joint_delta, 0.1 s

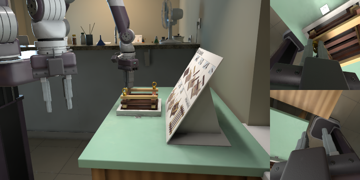R joints 29 2 38 115 0 24 28, 307 -327 173, 1 -1 -100, -84 -54 -1, 36. L joints 3 20 40 102 -1 18 47, 387 206 99, 0 0 -100, 76 -65 0, 14. Torso joints 788. Base. Camera 565 -816 338, -14 96 -25, 99 14 -2

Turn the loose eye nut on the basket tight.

L501505498495508508222486 B500500500
